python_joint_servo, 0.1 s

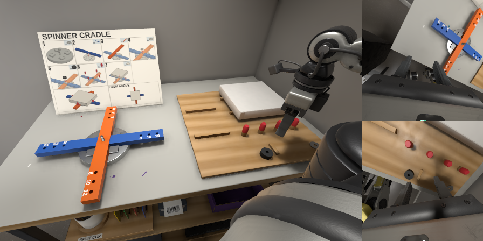R joints 82 128 -78 128 -82 91 -7, 173 -488 101, 1 0 -100, 11 -99 0, 56. L joints 121 47 -112 107 -74 66 -135, 467 148 163, 24 -24 -94, -23 -95 19, 56. Torso joints 377. Base. Head -40 40. Camera 105 -55 399, 58 -49 -64, -65 -76 0
right.servo_j([1.436, 2.238, -1.360, 2.225, -1.437, 1.596, -0.116])
right.gripper.move(0.056)
left.servo_j([2.105, 0.816, -1.950, 1.873, -1.285, 1.152, -2.359])
left.gripper.move(0.056)
torso.move(0.377)
base.move(0.000, 0.000, 0.000)
head.move(-0.704, 0.701)

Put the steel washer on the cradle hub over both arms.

right.servo_j([1.466, 2.332, -1.424, 2.101, -1.475, 1.594, -0.424])
head.move(-0.701, 0.701)
